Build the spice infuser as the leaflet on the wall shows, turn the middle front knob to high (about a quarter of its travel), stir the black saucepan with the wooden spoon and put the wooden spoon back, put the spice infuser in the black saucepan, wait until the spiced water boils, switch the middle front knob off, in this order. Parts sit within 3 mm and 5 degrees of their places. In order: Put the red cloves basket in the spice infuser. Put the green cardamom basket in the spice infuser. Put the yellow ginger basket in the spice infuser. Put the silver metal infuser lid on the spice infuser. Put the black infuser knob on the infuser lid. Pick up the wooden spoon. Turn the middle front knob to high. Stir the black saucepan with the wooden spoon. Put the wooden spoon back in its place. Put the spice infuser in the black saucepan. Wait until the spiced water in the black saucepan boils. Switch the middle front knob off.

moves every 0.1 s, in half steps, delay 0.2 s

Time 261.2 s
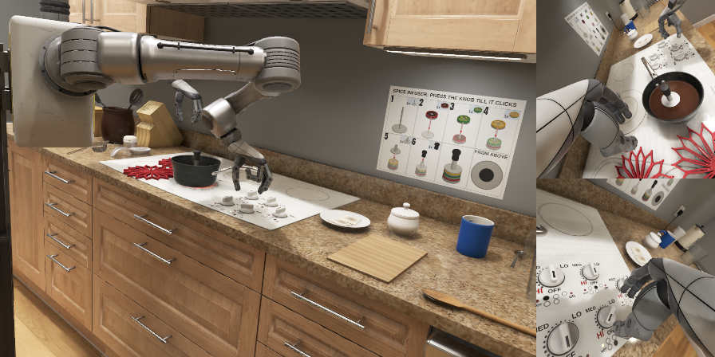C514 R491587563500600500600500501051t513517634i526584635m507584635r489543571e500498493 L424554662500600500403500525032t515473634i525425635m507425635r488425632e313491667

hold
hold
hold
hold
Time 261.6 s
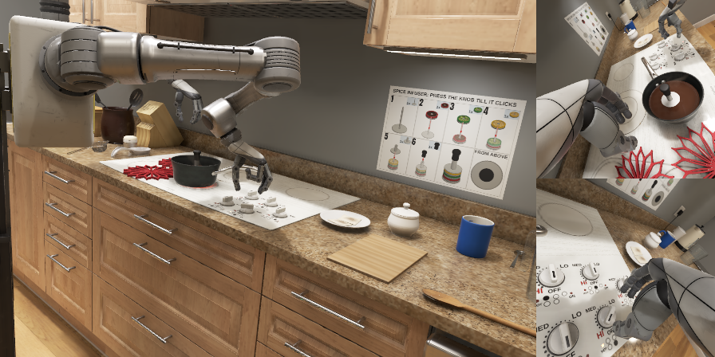C514 R491587563500600500600500501051t513517634i526584635m507584635r489543571e500498493 L424554662500600500403500525032t515473634i525425635m507425635r488425632e313491667

hold
hold
hold
hold
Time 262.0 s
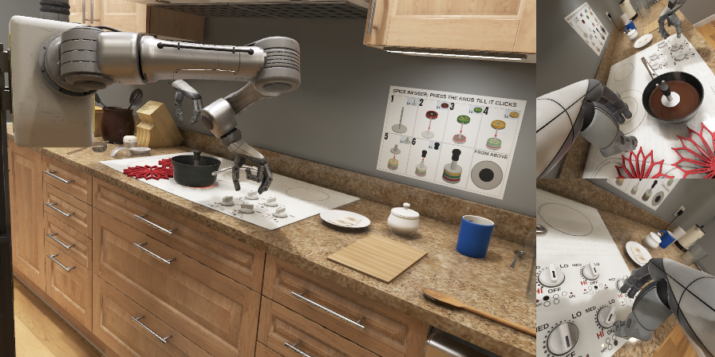C514 R491587563500600500600500501051t513517634i526584635m507584635r489543571e500498493 L424554662500600500403500525032t515473634i525425635m507425635r488425632e313491667

hold
hold
hold
hold
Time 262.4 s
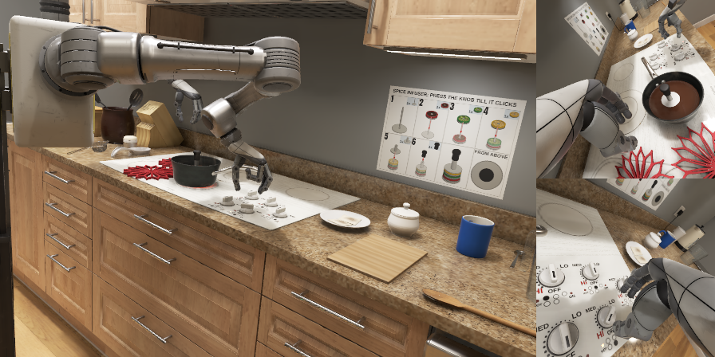C514 R491587563500600500600500501051t513517634i526584635m507584635r489543571e500498493 L424554662500600500403500525032t515473634i525425635m507425635r488425632e313491667

hold
hold
hold
hold
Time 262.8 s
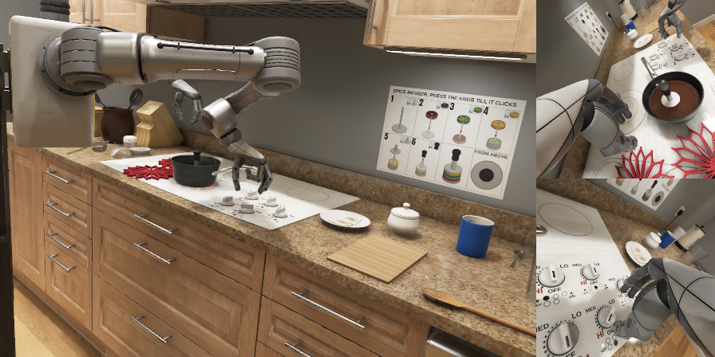C514 R491587563500600500600500501051t513517634i526584635m507584635r489543571e500498493 L424554662500600500403500525032t515473634i525425635m507425635r488425632e313491667

hold
hold
hold
hold
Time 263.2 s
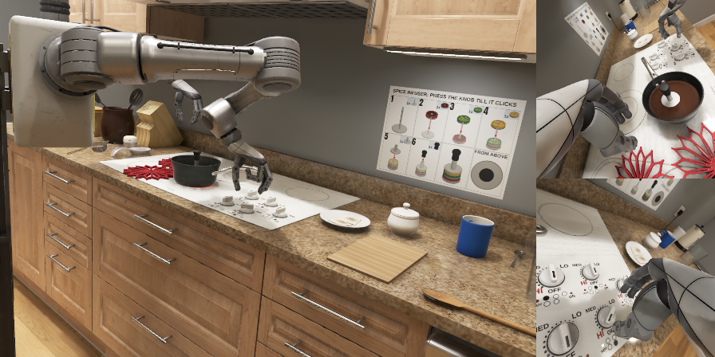C514 R491587563500600500600500501051t513517634i526584635m507584635r489543571e500498493 L424554662500600500403500525032t515473634i525425635m507425635r488425632e313491667

hold
hold
hold
hold
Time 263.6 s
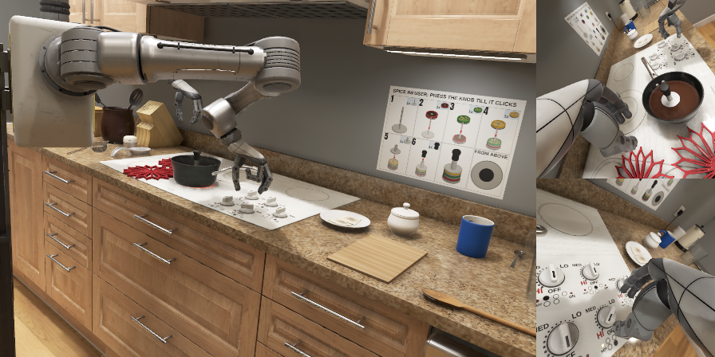C514 R491587563500600500600500501051t513517634i526584635m507584635r489543571e500498493 L424554662500600500403500525032t515473634i525425635m507425635r488425632e313491667

hold
hold
hold
hold
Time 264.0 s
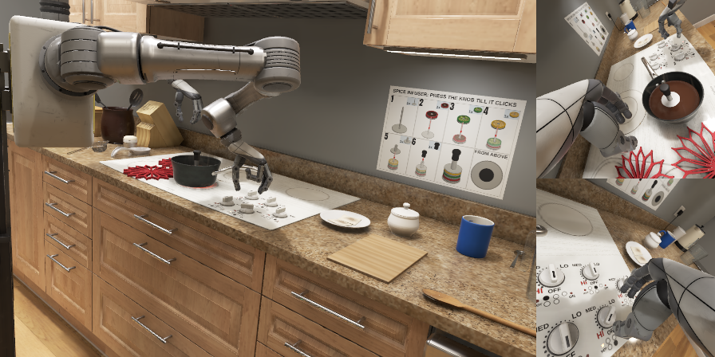C514 R491587563500600500600500501051t513517634i526584635m507584635r489543571e500498493 L424554662500600500403500525032t515473634i525425635m507425635r488425632e313491667

hold
hold
hold
hold
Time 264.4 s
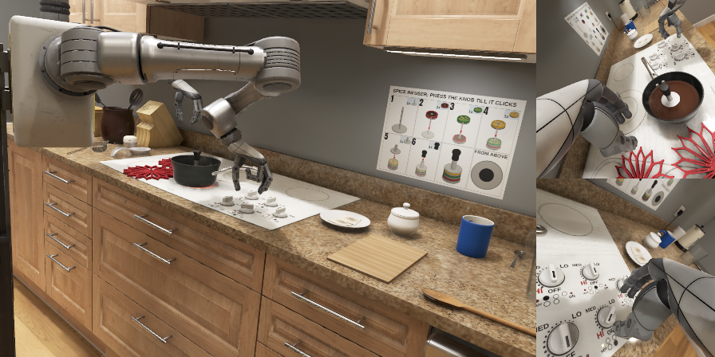C514 R491587563500600500600500501051t513517634i526584635m507584635r489543571e500498493 L424554662500600500403500525032t515473634i525425635m507425635r488425632e313491667

hold
hold
hold
hold
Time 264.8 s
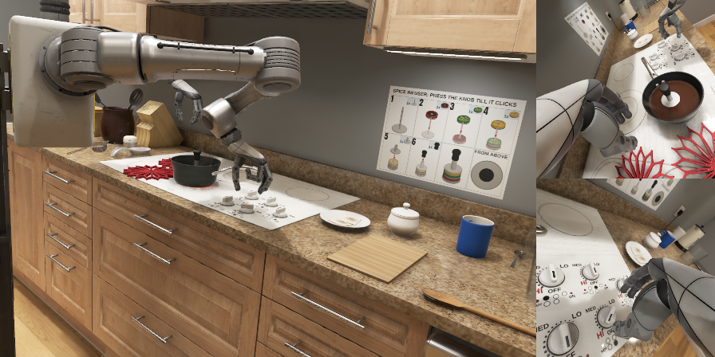C514 R491587563500600500600500501051t513517634i526584635m507584635r489543571e500498493 L424554662500600500403500525032t515473634i525425635m507425635r488425632e313491667

hold
hold
hold
hold
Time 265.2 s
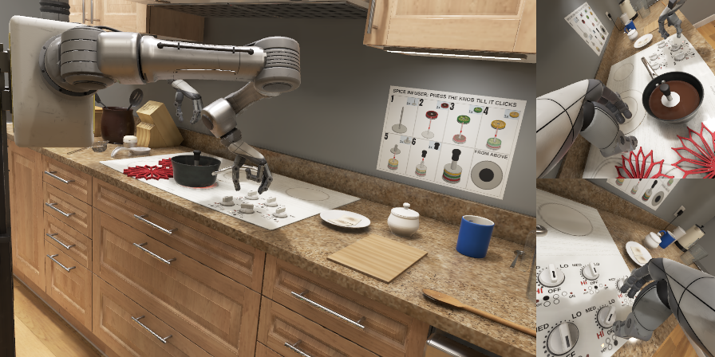C514 R491587563500600500600500501051t513517634i526584635m507584635r489543571e500498493 L424554662500600500403500525032t515473634i525425635m507425635r488425632e313491667

hold
hold
hold
hold
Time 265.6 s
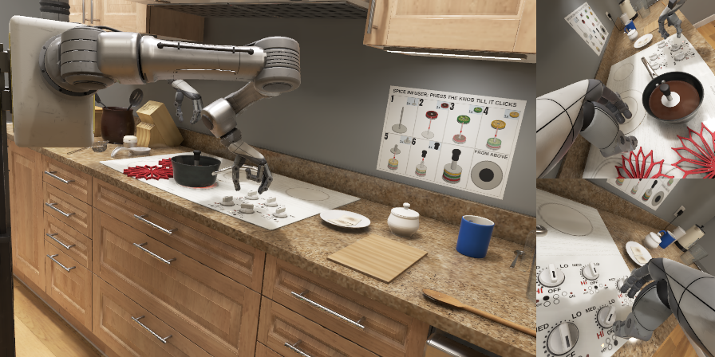C514 R491587563500600500600500501051t513517634i526584635m507584635r489543571e500498493 L424554662500600500403500525032t515473634i525425635m507425635r488425632e313491667

hold
hold
hold
hold
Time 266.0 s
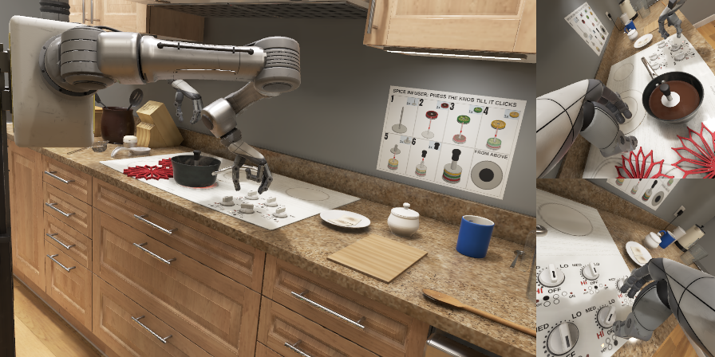C514 R491587563500600500600500501051t513517634i526584635m507584635r489543571e500498493 L424554662500600500403500525032t515473634i525425635m507425635r488425632e313491667

hold
hold
hold
hold
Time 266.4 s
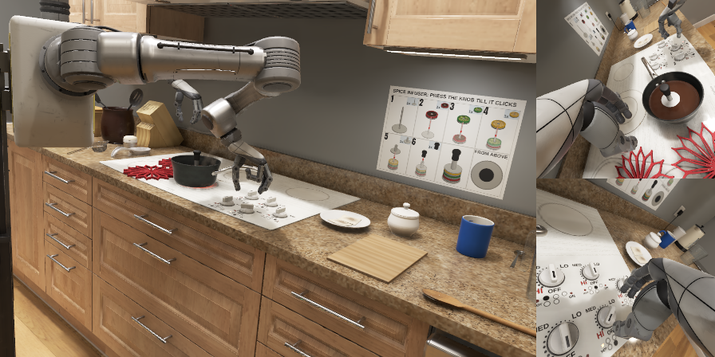C514 R491587563500600500600500501051t513517634i526584635m507584635r489543571e500498493 L424554662500600500403500525032t515473634i525425635m507425635r488425632e313491667

hold
hold
hold
hold
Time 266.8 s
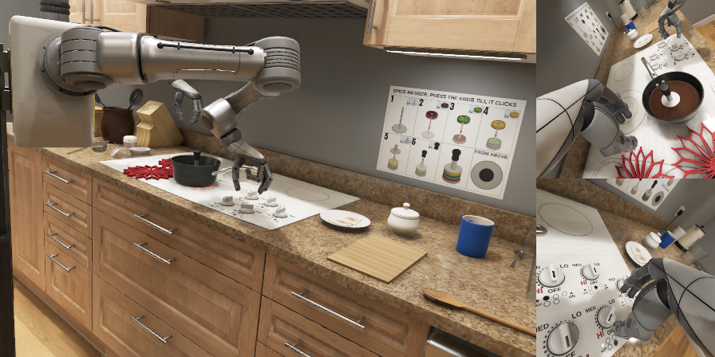C514 R491587563500600500600500501051t513517634i526584635m507584635r489543571e500498493 L424554662500600500403500525032t515473634i525425635m507425635r488425632e313491667

hold
hold
hold
hold
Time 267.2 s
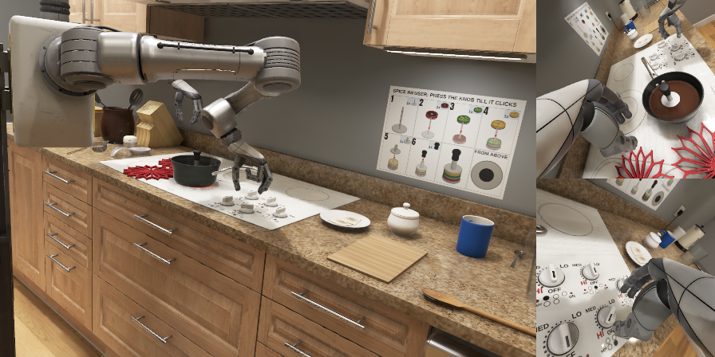C514 R491587563500600500600500501051t513517634i526584635m507584635r489543571e500498493 L424554662500600500403500525032t515473634i525425635m507425635r488425632e313491667

hold
hold
hold
hold
